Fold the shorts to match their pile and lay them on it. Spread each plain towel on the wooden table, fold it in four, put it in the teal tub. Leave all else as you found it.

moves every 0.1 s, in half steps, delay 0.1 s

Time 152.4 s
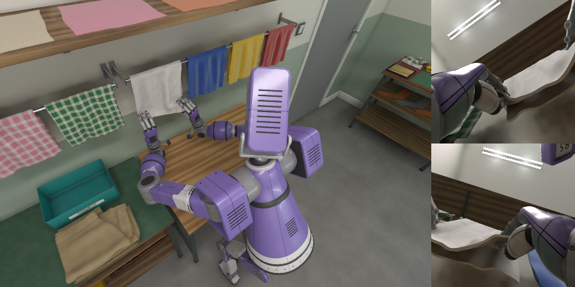C548 R462666467426444537536420451000t517544622i520557626m504559626r487551622e560699449 L424668445456440567467580550000t516451620i524441626m503445624r487450622e445690357

R516484488489500491500 L514482476490500494500e473478452
R522478485485500489500 L518476469487500490500t503474485
R527474481484500488500t503530483 L521472464484500488500
R525470480482500487500 L521466464481500489500m502510495
R521466480482500487500 L519462467481500489500i495525488
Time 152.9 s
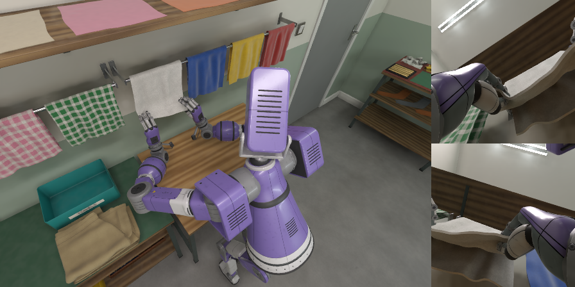C548 R466662463422455542529413461000t517544622i520557626m504559626r487551622e571701452 L427663438452451573473587541000t517451621i524441626m503445624r487450622e439685344

R517462482483498486500 L518458473482500487500
R516458484483498486500 L516456477482500487500t503474484m501511495
R515454486482498487500 L515452479481500489500
R512450486482498487500 L514450480482498487500
R511450488482498487500 L513450482482498487500e494462462
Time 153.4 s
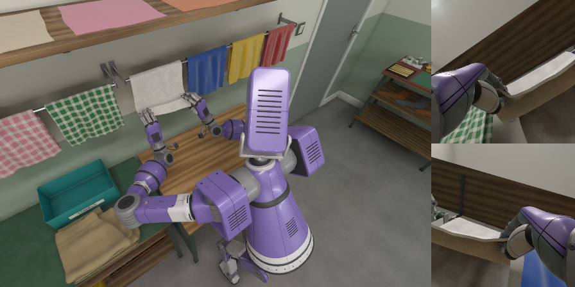C548 R471651459416474548517404477000t517543622i520557626m504559626r487551622e580702452 L432652431447471580484596524000t517451621i525441626m504445625r487450622e435676328

R511448488482498487500 L512444484481500489500e496458463
R511448488483500486500 L511446485481500489500e498462467
R510446487483500486500 L509446484482498487500
R510446487483498486500 L510444483482498487500
R509452489482498487500 L511450485484498488500
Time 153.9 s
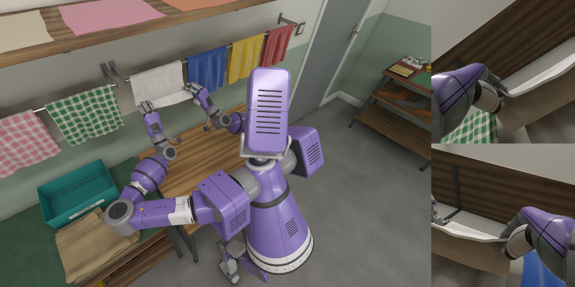C548 R474637455413493550505400494000t517543622i520557626m504558626r487551622e580696456 L435638427444492582495600507000t517451621i525441626m504445625r487450622e434666318

R508458491484500488500 L510454487485500489500
R506468494489500491500 L508464491488500493500
R505476496492498493500 L505474491491500495500
R504488498 L502488497495500497500
R501496498498500499500
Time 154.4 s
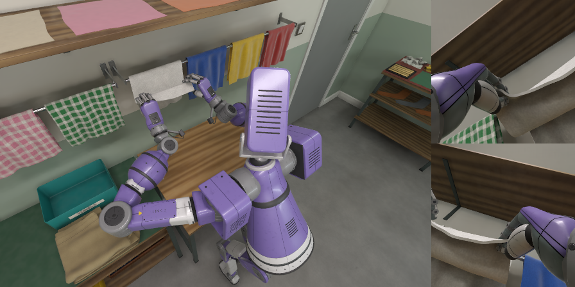C548 R476628453413507548495400506000t517543622i520557626m504558625r487551622e578685461 L437628424443507582504600494000t517451621i525441626m504445625r487450622e434660314

hold
hold
hold
B499500500
B494500500
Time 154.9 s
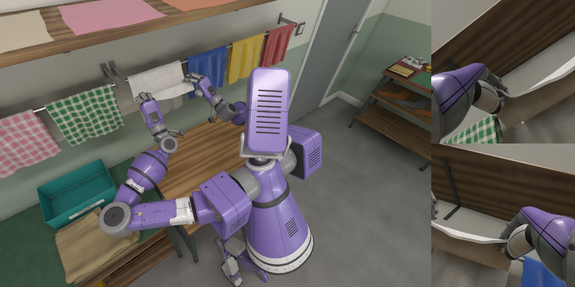C548 R476627453413508548495400507000t517543622i520557626m504558625r487551622e577685461 L437627424443508582504600493000t517451621i525441626m504445625r487450622e434659314

B484500500
B471500500
R507496492500500500500 B460500499
B451500499
B444500499
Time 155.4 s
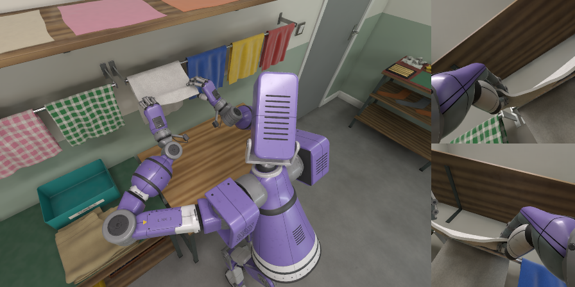C548 R482628444413508548495400507000t517543622i520557626m504558625r487551622e584685452 L444628415443508582504600493000t517451621i525441626m504445625r487450622e441660305

L500500500 B438501499
B435501499
B435500500
B437500500
B440500499
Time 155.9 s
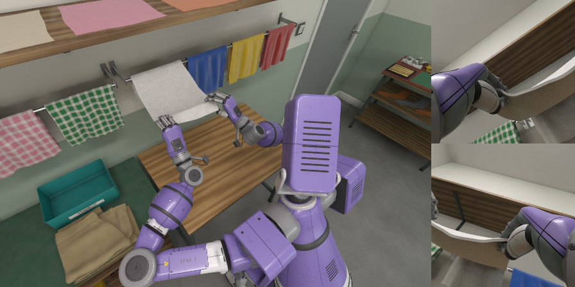C548 R503627417413508549495400507000t517543622i520557626m504558625r487551622e604684425 L465627388443508582504600493000t517451621i525441626m504445625r487450622e461659279

B448500499
B456500499
B465500500
B476500500
B487500500
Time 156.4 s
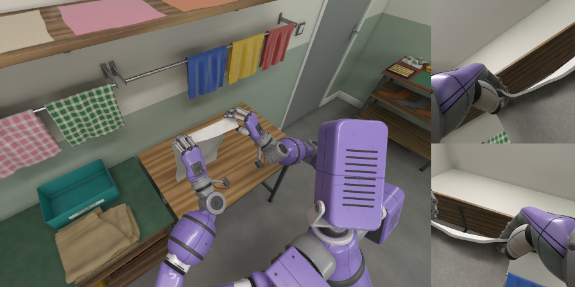C548 R520627395413508549495400507000t517543622i520557626m504558625r487551622e621684403 L481627366444508582504600493000t517451621i525441626m504445625r487450622e477659257

hold
hold
hold
hold
hold
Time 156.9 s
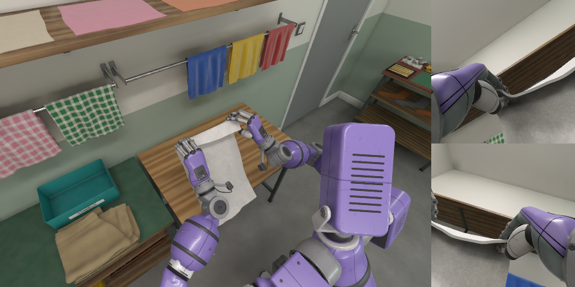C548 R521627393413508549494400507000t517543622i520557626m504558625r487551622e623684400 L483627364444508582504600493000t517451621i525441626m504445625r487450622e479659255

hold
hold
hold
hold
B501501499
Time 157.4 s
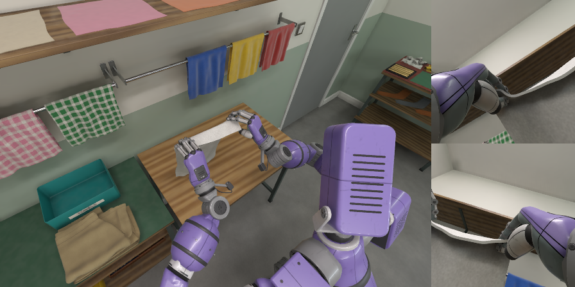C548 R522627393413508549495400507000t517543622i520557626m504558625r487551622e623684400 L483627364444508582504600493000t517451621i525441626m504445625r487450622e479659254

B503503493
B506508482
B510514471
B515519460
B519523451
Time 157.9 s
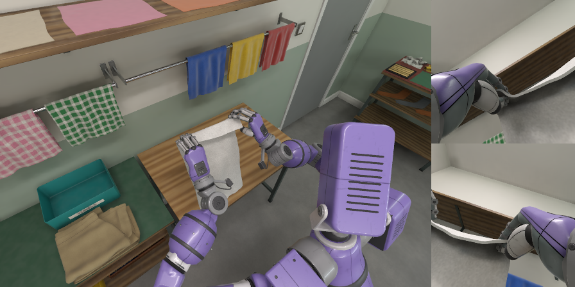C548 R524627397416508553495400507000t517543622i520557626m504558625r487551622e625684399 L484627370448508585504600493000t517451621i525441626m504445625r487450622e474659261

B522526443
B524529436
B526531431
B528533426
B528533426
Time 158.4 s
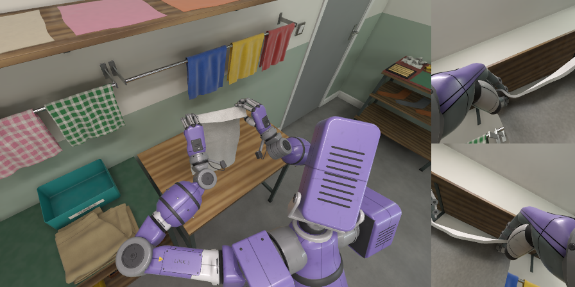C548 R531627414430508571497400508000t517543622i520557626m504558626r487551622e631684394 L486627397468508594502600492000t517451621i525441626m504446625r487450622e453659293

B529534425
B529534425
B527532428
B526531430
B524528436
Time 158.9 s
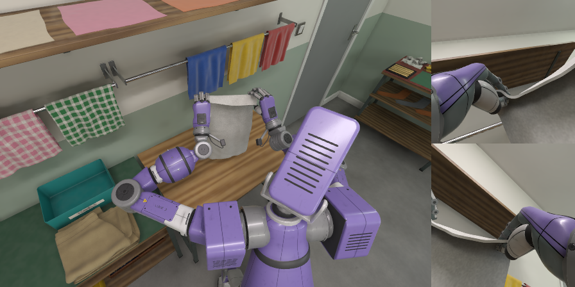C548 R546627433452508588499400509000t516543622i520557626m504558626r487551622e636684385 L498627429496508600500600492000t517451621i525441626m504446625r487450622e437659338

B521525444
Rr500499500 B517521454
B514518462
B510513471
B506508483
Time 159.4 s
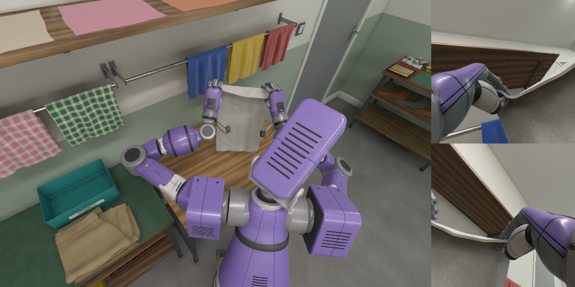C548 R560627443471508595501400509000t516543622i520557626m504558626r487550622e639684378 L512627449516508598498600492000t517451621i525442626m504446624r487450622e434659373

hold
hold
hold
hold
hold
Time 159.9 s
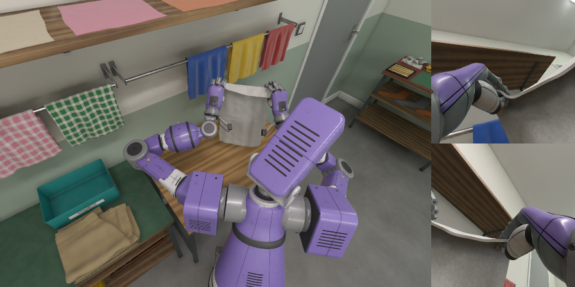C548 R563627444474508596501400509000t516543622i520557626m504558626r487550622e639684377 L515627452519508598498600492000t517451621i525442626m504446624r487450622e435659377

hold
hold
hold
hold
hold
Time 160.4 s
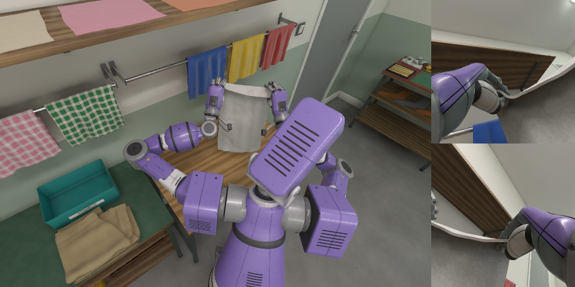C548 R563627445474508596501400509000t516543622i520557626m504558626r487550622e639684377 L515627452519508598498600492000t517451621i525442626m504446624r487450622e434659378

hold
hold
hold
hold
hold
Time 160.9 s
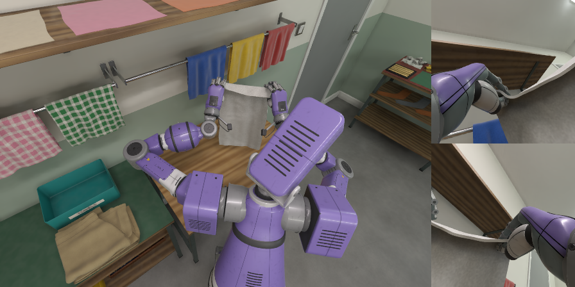C548 R563627445474508596501400509000t516543622i520557626m504558626r487550622e639684377 L515627452519508598498600492000t517451621i525442626m504446624r487450622e434659378

hold
hold
hold
hold
hold
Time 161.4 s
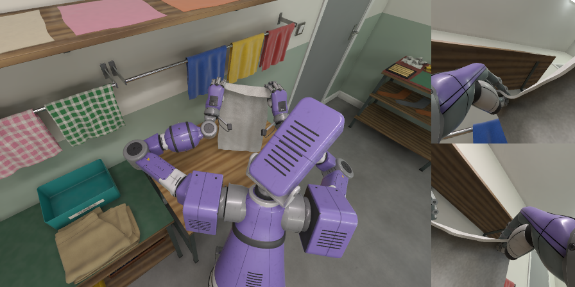C548 R563627445474508596501400509000t516543622i520557626m504558626r487550622e639684377 L515627452519508598498600492000t517451621i525442626m504446624r487450622e434659378

hold
hold
hold
hold
hold
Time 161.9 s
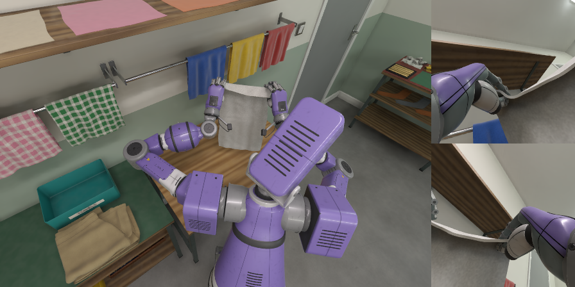C548 R563627445474508596501400509000t516543622i520557626m504558626r487550622e639684377 L515627452519508598498600492000t517451621i525442626m504446624r487450622e434659378

hold
hold
hold
hold
hold
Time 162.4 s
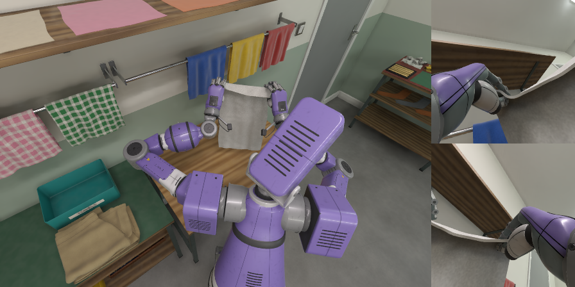C548 R563627445474508596501400509000t516543622i520557626m504558626r487550622e639684377 L515627452519508598498600492000t517451621i525442626m504446624r487450622e434659378

hold
hold
hold
hold
hold
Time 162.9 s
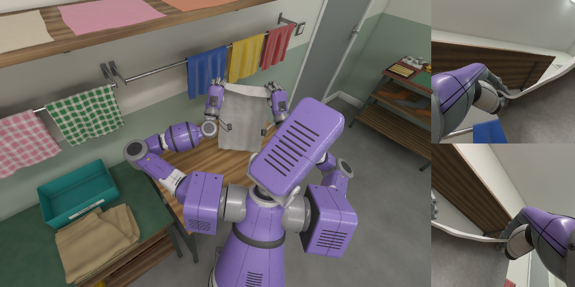C548 R563627445474508596501400509000t516543622i520557626m504558626r487550622e639684377 L515627452519508598498600492000t517451621i525442626m504446624r487450622e434659378

hold
hold
hold
hold
hold
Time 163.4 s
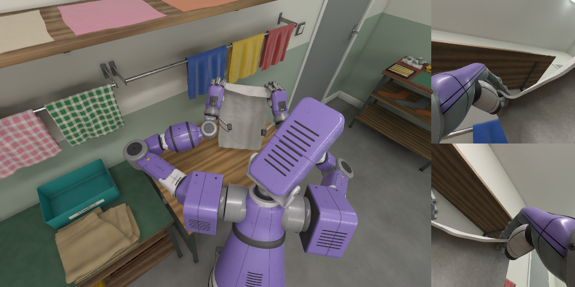C548 R563627445474508596501400509000t516543622i520557626m504558626r487550622e639684377 L515627452519508598498600492000t517451621i525442626m504446624r487450622e434659378

hold
hold
hold
hold
hold
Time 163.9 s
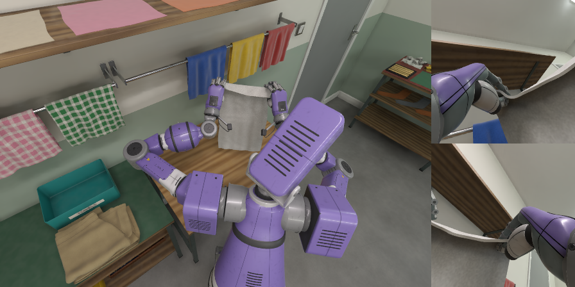C548 R563627445474508596501400509000t516543622i520557626m504558626r487550622e639684377 L515627452519508598498600492000t517451621i525442626m504446624r487450622e434659378

hold
hold
hold
hold
hold
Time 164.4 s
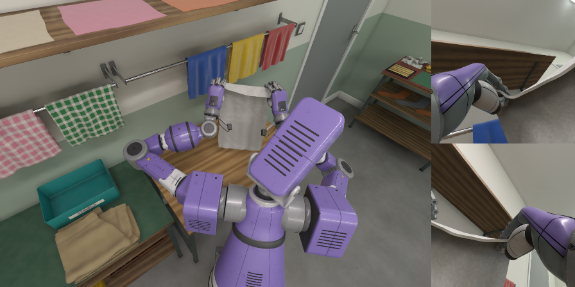C548 R563627445474508596501400509000t516543622i520557626m504558626r487550622e639684377 L515627452519508598498600492000t517451621i525442626m504446624r487450622e434659378

hold
hold
Le503506502
Le502526504
Le506538506
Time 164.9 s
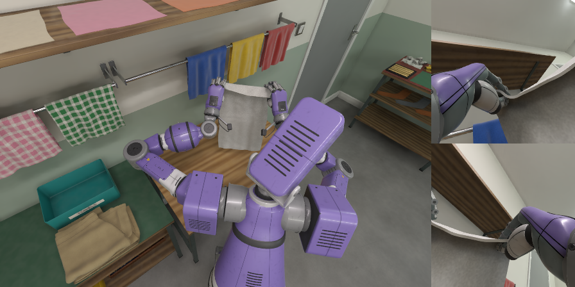C548 R563627445474508596501400509000t516543622i520557626m504558626r487550622e639684377 L515627452519508598498600492000t517451621i525442626m504446624r487450622e435660378

Le508542507
Le510542506
Le512548507
Le515550506
Le519554507
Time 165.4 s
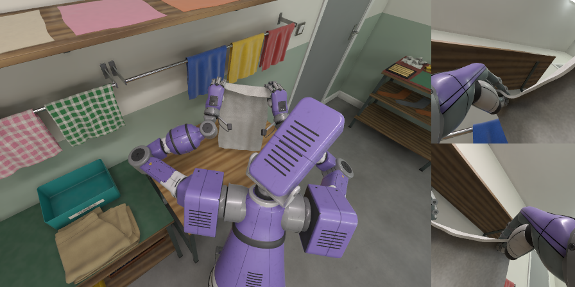C548 R563627445474508596501400509000t516543622i520557626m504558626r487550622e639684377 L515627452519508598498600492000t517451621i525442626m504446624r487450622e437671379

Le524556507
Le529560510
Le533562510
Le539562509
Le543560506
